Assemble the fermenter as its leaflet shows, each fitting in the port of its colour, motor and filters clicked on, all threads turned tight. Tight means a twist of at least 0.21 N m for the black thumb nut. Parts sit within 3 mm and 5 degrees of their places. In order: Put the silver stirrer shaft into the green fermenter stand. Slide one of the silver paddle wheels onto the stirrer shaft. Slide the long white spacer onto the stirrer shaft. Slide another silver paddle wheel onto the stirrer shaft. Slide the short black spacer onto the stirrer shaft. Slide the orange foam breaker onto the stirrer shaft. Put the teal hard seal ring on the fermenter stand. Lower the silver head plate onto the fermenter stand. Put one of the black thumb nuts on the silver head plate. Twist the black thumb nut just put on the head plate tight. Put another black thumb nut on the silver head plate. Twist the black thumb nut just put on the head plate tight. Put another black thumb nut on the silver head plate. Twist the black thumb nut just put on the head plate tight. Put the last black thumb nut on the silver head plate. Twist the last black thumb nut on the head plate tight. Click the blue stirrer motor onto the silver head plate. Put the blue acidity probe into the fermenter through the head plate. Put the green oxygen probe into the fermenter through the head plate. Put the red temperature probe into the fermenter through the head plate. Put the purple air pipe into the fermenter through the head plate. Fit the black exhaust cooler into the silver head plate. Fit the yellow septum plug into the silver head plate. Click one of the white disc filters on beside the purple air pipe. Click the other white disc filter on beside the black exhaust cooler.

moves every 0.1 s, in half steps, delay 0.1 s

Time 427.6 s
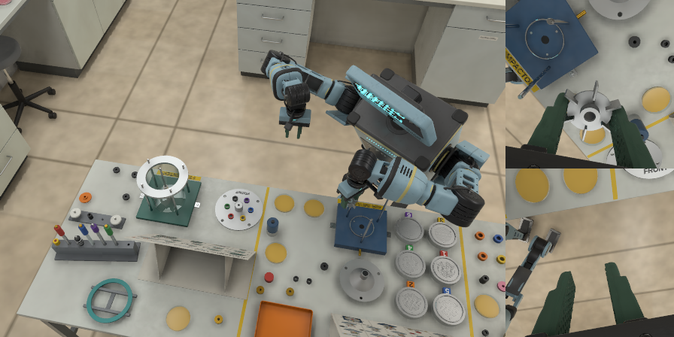C554 R540810513500600500401500512032e523783583 L582812442500600500416500445041e655768411

R500500500 L446492558e443492546
L463496540
L482498520
hold
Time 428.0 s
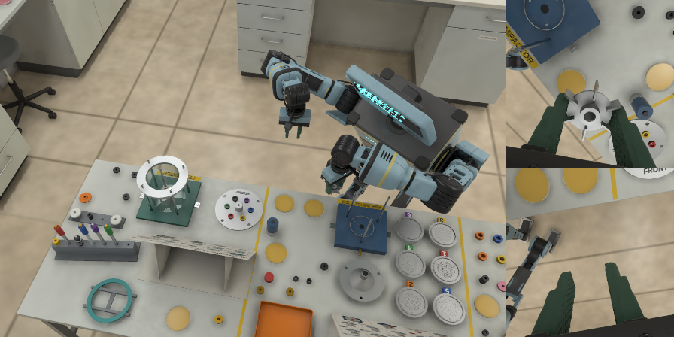C554 R539810513500600500401500512032e523783583 L572811453500600500416500445041e642767421

hold
hold
hold
R500502500 L498502499
Re499498502 Le500496500
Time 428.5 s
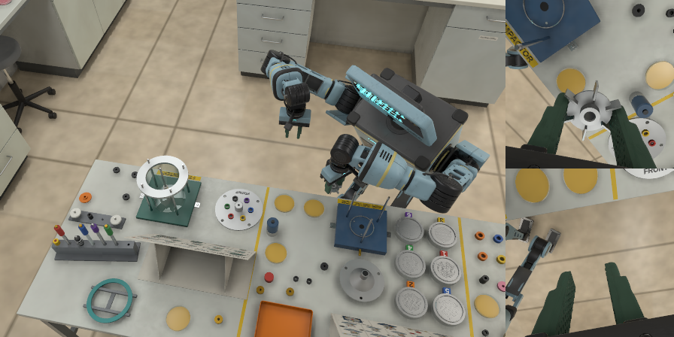C554 R540810513500600500401500512032e523783583 L572811453500600500416500445041e642767422

Re500492504 Le501490498
Re500488504 Le502486496
R500502500e499486506 Le502486496
Re501482507 L500502500e502484496
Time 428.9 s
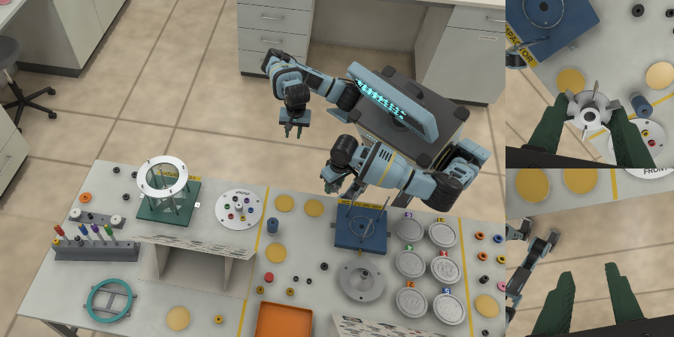C554 R540810513500600500401500512032e523781584 L572811453500600500416500445041e642764422

Re500478509 Le502480496
R500502500e500476509 Le502476496
Re502474510 Le501476498
Re503474508 L498504499e501476498
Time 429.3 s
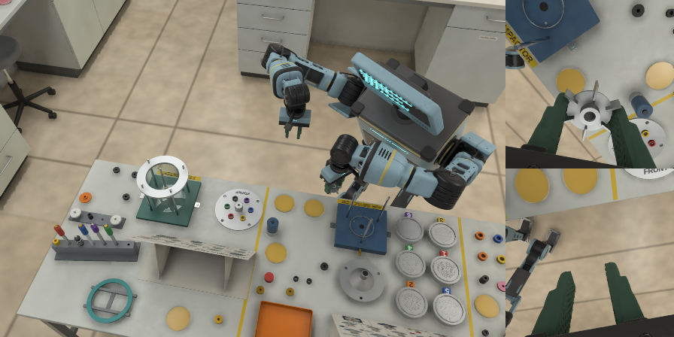C554 R540811513500600500401500512032e523777585 L572811453500600500416500445041e642760421

Re503470508 Le500474500
Re505466509 L500500500e502472501
Re505466509 Le501472503
Re507464508 Le502470505
